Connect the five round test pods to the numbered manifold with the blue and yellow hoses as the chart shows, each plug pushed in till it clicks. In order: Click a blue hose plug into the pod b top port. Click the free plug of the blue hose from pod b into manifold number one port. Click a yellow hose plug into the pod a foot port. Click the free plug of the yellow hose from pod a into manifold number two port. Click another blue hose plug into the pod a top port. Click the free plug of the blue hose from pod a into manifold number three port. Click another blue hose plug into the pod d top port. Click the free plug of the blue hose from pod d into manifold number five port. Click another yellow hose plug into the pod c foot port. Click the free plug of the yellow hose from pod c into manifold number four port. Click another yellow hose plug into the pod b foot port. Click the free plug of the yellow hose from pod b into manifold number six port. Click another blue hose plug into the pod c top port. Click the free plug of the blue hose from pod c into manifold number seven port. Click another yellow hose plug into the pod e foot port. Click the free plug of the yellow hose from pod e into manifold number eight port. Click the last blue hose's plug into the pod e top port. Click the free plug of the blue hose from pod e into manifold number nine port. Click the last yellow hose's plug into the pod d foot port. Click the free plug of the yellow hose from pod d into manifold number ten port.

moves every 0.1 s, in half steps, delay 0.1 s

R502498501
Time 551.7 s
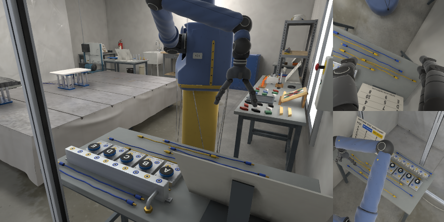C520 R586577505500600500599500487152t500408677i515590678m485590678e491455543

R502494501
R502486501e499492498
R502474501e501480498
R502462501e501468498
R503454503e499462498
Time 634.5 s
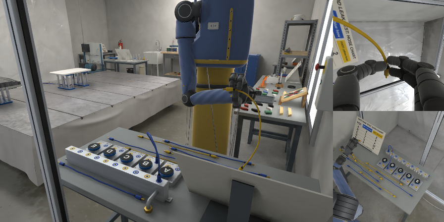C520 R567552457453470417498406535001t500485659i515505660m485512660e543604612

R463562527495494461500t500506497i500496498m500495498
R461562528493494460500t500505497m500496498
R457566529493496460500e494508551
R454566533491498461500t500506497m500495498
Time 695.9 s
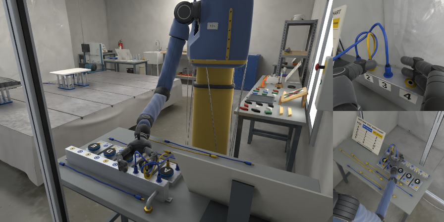C520 R470623434498513401400509503057t500461664i515538665m485544665e495601626

R500498506m500500501
R501496516m500498500
R500492530m500497500e490500527
R498484545501502504500m500497500
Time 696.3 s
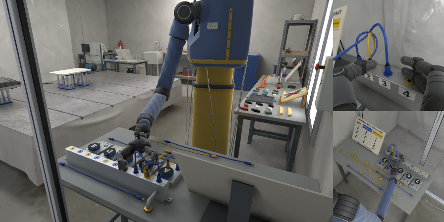C520 R470622437498513401400509503057t500461664i515538665m485543665e494601630

R494474557506504513500m500497500
R495474553512506521500m500496500
R496478537513508527500
R497480522517508530500
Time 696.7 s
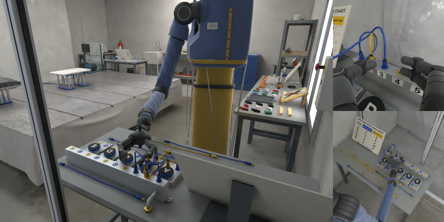C520 R468618446492519402400496507055t500461664i515538665m485539665e492601640

R494482519520510533500
R491480516518510534500
R491480518520508533500e482494502
R488478515520508533500e478492497
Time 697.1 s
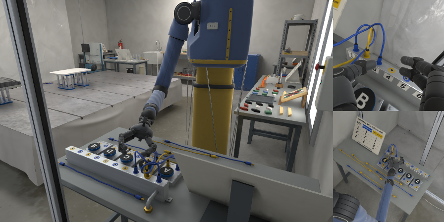C520 R466616450480529406405471511054t500461664i515538665m485538665e490600642

R489478512520508533500
R487480511522508533500
R487480511522506533500
R485482511522506533500
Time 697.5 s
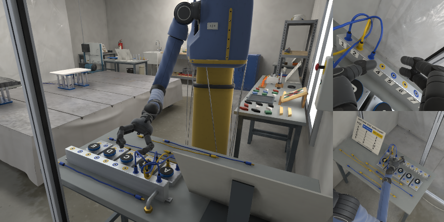C520 R462612453469536412415448509054t500461664i515538665m485538665e486599640

R482482510524506532500
R480482509524506532500
R480484509524506532500e466486467
R480488509525504531500
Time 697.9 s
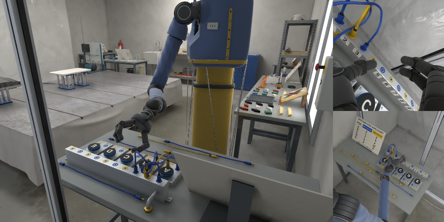C520 R458610455457541420430429501054t500461664i515538665m485538665e481597635

R475486508527504529500
R475486506529504528500
R474488505529502528500
R472490505530502526500
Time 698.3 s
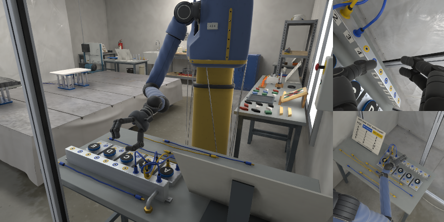C520 R452608456447545429446417487054t500461664i515538665m485538665e473593628

R472490505530500526500
R470490506532500525500e452466451
R470494506533500523500e451462449
R468492505534498520500
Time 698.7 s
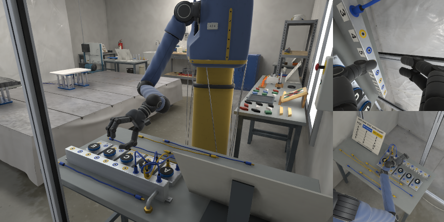C520 R445607458439550439462413468054t500461664i515538665m485538665e463586618

R470492504534496518500
R468490505536496518500
R466490505537496515500
R465490503538494512500
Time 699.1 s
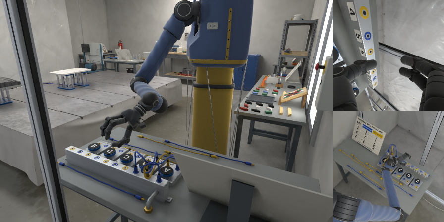C520 R438606459434555449475420446054t500461664i515538665m485538665e454577609

R466492505537492511500
R466490505539490508500
R466492505538490506500
R464488506537488502500
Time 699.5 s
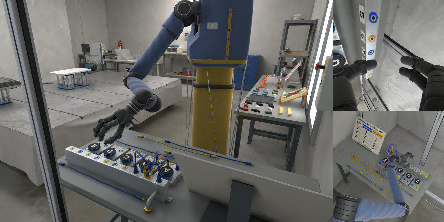C520 R429606460432562461484436425054t500461664i515538665m485538665e445568603

R467492507538486500500
R465492510537486498500
R465492508535486499500
R463494508535484497500
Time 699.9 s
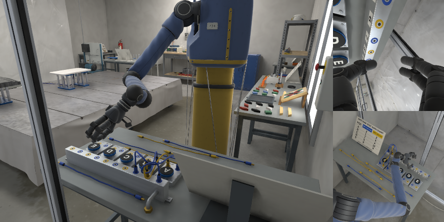C520 R422605461436572472493458409054t500461664i515538665m485538665e446569603

R463494508534482495500
R463496508533482493500
R461494509531480492500
R461494509530480490500
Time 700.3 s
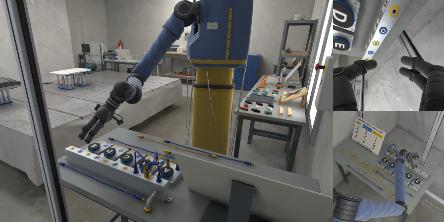C520 R413605463443580483504482402054t500461664i515538665m485538665e453573600

R461496509530478490500
R458496508528478490500
R459496510528476488500
R457496510526476489500
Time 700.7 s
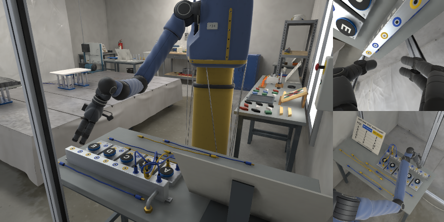C520 R404606465452587492520502402054t500461664i515538665m485538665e459575595

R457496510526474489500
R457498510523472488500
R455498511523472488500
R455500511521470487500
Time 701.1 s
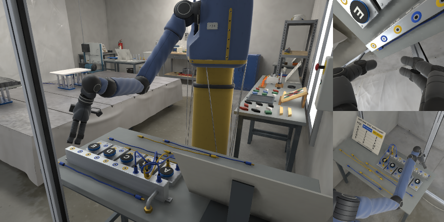C520 R395606467461592499540516410054t500461664i515538665m485538665e462574588

R453502512519470487500
R453508512517468488500
R455512511516468490500
R460522512515466489500
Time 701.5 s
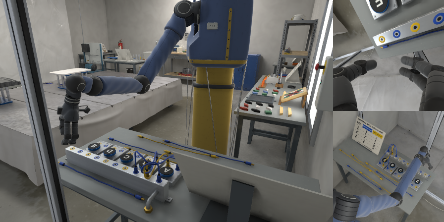C520 R385609469469595504561523424054t500461664i515538665m485538665e462571582

R463528508513466489500
R469536508511464490500
R477540508509464490500
R487538506506472494500
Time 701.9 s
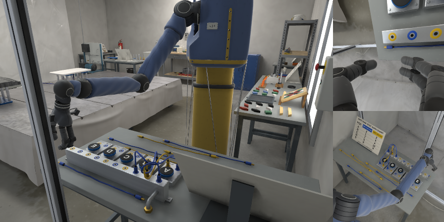C520 R378617470475597506580523445054t500461664i515538665m485538665e462569578

R495530504503486497500
R499518504
hold
hold
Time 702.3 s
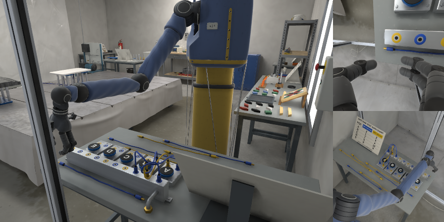C520 R377622470477597506584523450054t500461664i515538665m485538665e462568577

hold
R503496501
R501500502500498500500
R499514504504498499500
R497530510507500496500
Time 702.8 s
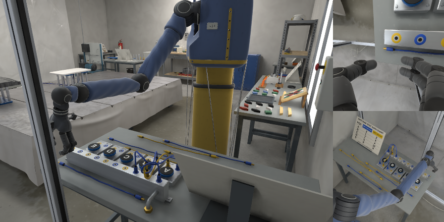C520 R376623471477597506584523451054t500461664i515538665m485538665e462568577

R493540511509500495500
R493542511509500495500
R498544513507500496500
R503548516505500496500
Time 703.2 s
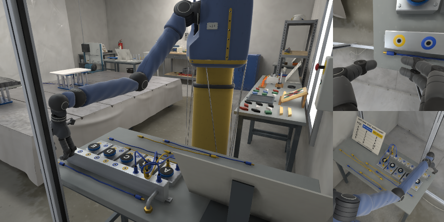C520 R375632472480597512585523452054t500461664i515538665m485538665e460565574

R503546514
R498536507
R496526506
R494514506
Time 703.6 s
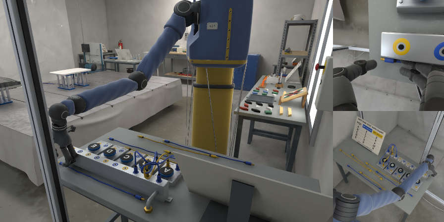C520 R374642474482597514585523453054t500461664i515538665m485538665e459564574

R489506510500500500500
R479500513
R470496512497500503500
R465496510493500504500
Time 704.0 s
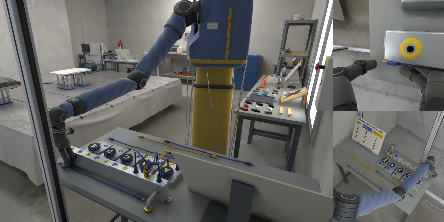C520 R371644476482597514585523453054t500461664i515538665m485538665e457562574

R467496507493500504500
R466494505493500504500
R465494503493500504500e485480488
R468494505
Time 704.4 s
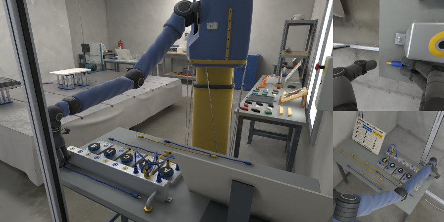C520 R363644477479597510584523452054t500461664i515538665m485538665e454561575

R486488503
R502476499499500503500
R513460495
R511450496
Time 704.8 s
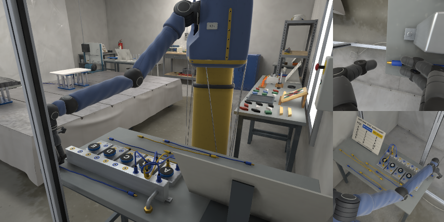C520 R360641477478597508584523451054t500461664i515538665m485538665e454561576

R508462499
R504484501
hold
hold
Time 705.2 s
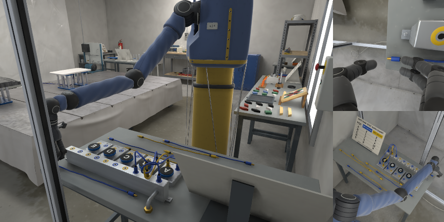C520 R361636476478597508584523451054t500461664i515538665m485538665e454561576

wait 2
R503494503
hold
R503494501
R503494501
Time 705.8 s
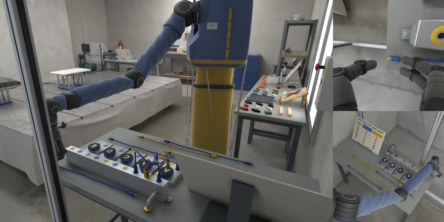C520 R361636476478597508584523451054t500461664i515538665m485538665e454561576

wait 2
R504480501t500508495i500492495m500492495
R506466500498502501500t500511495i500488495m500488495
R506462500496512499500t500510496i500489496m500489496
R507470502495526497500m500493498
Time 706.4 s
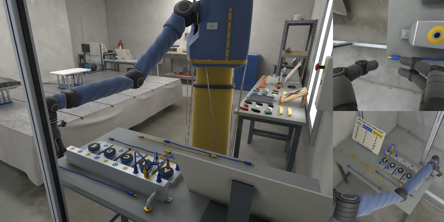C520 R361632476478597507583523450038t500469660i515529661m485530661e455562576

R504476499492534496500i500495499m500495499
R504480499490538497500t500502500i500496500m500496500
R504482501490538497500t500505500i500500499m500500499
R504482501493538498500t500507498i500499499m500499499
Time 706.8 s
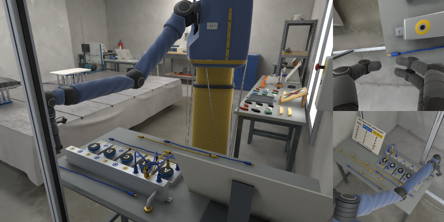C520 R362628476482598506569517430028t500473659i515524660m485523660e456562574

R504482501493538498500t500500499i500499500m500499500
R504482501493538498500t500501498i500496499m500496499
R505484503492538496500t500499501i500499501m500499501
R504482501494538496500t500502500i500499500m500499500
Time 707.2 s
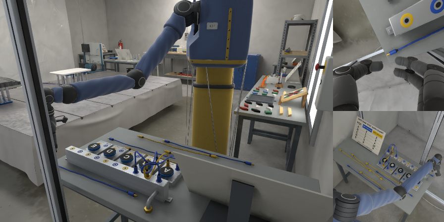C520 R362625475486599505547511413023t500476657i515522659m485522659e458561572

R506482500495538497500t500500501i500501501m500501501
R506482498495538497500
R506484500495540497500
R508484497494540496500
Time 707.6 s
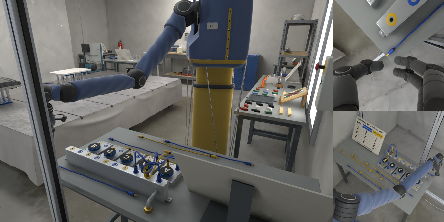C520 R363622475490599504521506403023t500477658i515522660m485522660e458560569

R510490499496538495500
R509496497496538495500
R509502497497538497500
R508506499497538497500
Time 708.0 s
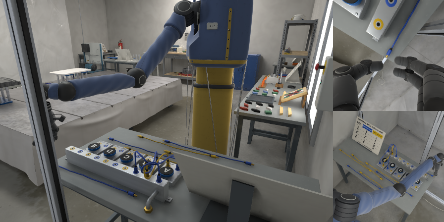C520 R364621474494600503493502400023t500477658i515522660m485522660e459558566

R507508502497540497500
R504508501496540495500
R504508501498538494500
R504512501499536496500
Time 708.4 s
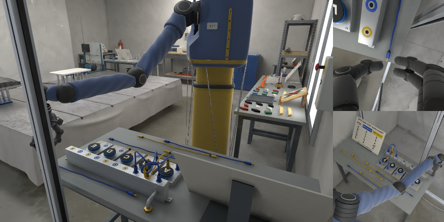C520 R365624474499600501465500406023t500477658i515522660m485522660e460556563

R508532499499526498500
R512552498499514498500e502474470
R511548496e501474472
R508530497e497478480
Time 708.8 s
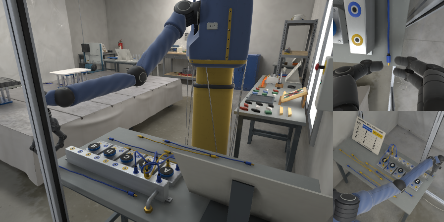C520 R366633473501600500451501413023t500477658i515522660m485522660e461553559

R505512503e496484489
Re494484489
hold
hold
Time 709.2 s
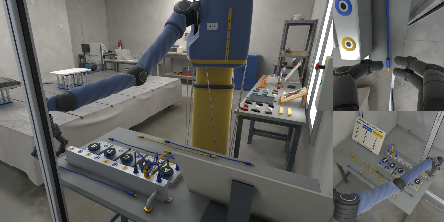C520 R367636472501600500451501413023t500477658i515522660m485522660e461553559

hold
hold
R501496504
R499496504
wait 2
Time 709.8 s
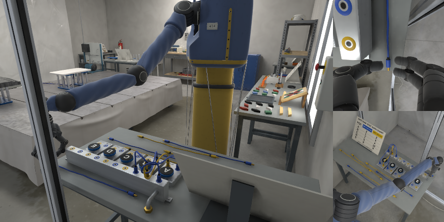C520 R366636473501600500451501413023t500477658i515522660m485522660e461553559

hold
R509516501501492502500
R513538500501484502500
R511546501500488500500
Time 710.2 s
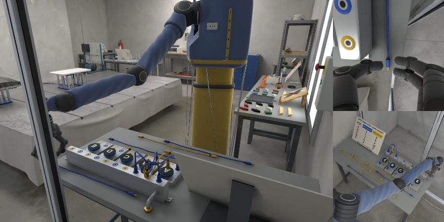C520 R367639472500600501454501411023t500477658i515522660m485522660e461553559

R505536503
R503524503
R503514503
hold
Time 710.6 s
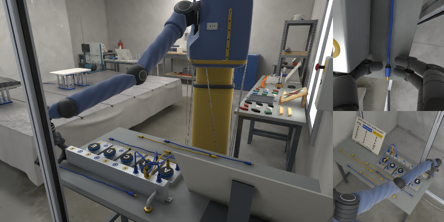C520 R368647472501600501457501409023t500477658i515522660m485522660e461551557

hold
hold
hold
Rt500504500i500496500m500496500
Rt500505500i500495500m500495500
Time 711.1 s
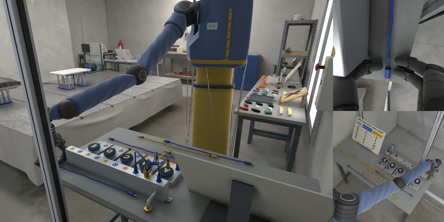C520 R368648472501600501457501410023t500477658i515522660m485522660e461552557

Ri500495500m500495500
Rt500503500i500495500m500495500
Rt500503501i500495500m500495500
R503496503i500495500m500495500
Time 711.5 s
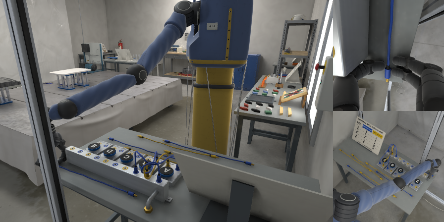C520 R368648472501600501457501410012t500482658i515516660m485516660e461552557

Rt500503500i500495500m500495500
Rt500499500i500495500m500501500
Ri500495500m500501500
Rt500501499i500500499m500499499
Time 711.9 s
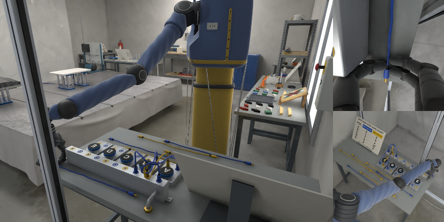C520 R368648472501600501457501410007t500483659i515511660m485514660e461552557

Rt500505498i500499499m500496499
Rt500508496i500497497m500493497
R504492505t500509496i500494497m500492497
R504476505t500508496
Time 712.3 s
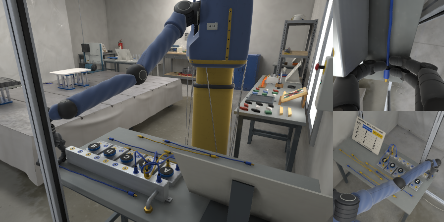C520 R368648472501600501457501410004t500485658i515510659m485513660e461552558

R503454503m500492497
R506424500499500503500t500508496i500495498
R510404499497500503500
R516392497492500509500m500491496
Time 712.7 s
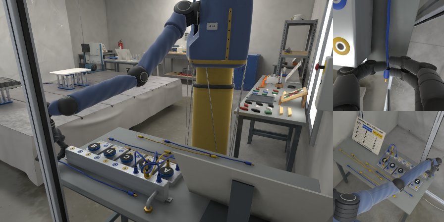C520 R369637472499600500457499410003t500485658i515508659m485513660e463558561

R521386493489500517500i500494497
R528386490482502523500
R532388487479502526500
R533392487479502526500
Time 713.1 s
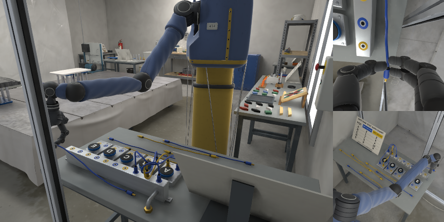C520 R373614470486598489458484411002t500486658i515508659m485512660e469570571

R535390484478502529500
R537392483477502527500
R540394482475502527500
R540394482476500529500
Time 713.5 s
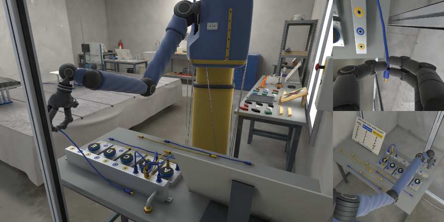C520 R380592466467591474462462415002t500486658i515508659m485512660e472577580

R542396481476500529500
R544392479474502528500e508512516
R544396479474502528500e506508513
R544394479474502528500
